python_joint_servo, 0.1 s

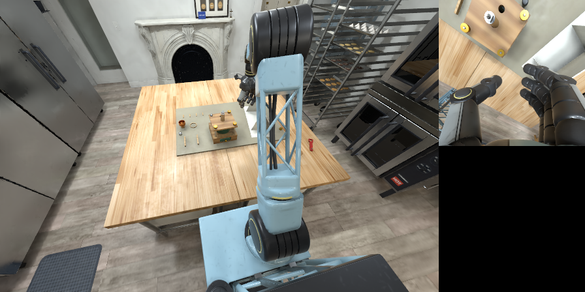R joints 2 32 -16 85 10 64 37, 769 -157 1245, 0 1 -100, 55 -83 -1, 40, tips 0 -33 176, 30 31 178, 0 31 178, -30 30 178. Torso joints 645. Base. Camera 15 186 1791, 62 -14 -77, -22 -98 0
arm.servo_j([0.031, 0.559, -0.279, 1.491, 0.170, 1.117, 0.643])
arm.gripper.move(0.040)
arm.move_thumb(0.000, -0.033, 0.176)
arm.move_index(0.030, 0.031, 0.178)
arm.move_middle(0.000, 0.031, 0.178)
arm.move_ring(-0.030, 0.030, 0.178)
torso.move(0.645)
base.move(0.000, 0.000, 0.000)

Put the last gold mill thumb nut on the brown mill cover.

arm.servo_j([0.129, 0.589, -0.251, 1.434, 0.159, 1.141, 0.442])
arm.move_index(0.030, 0.031, 0.179)
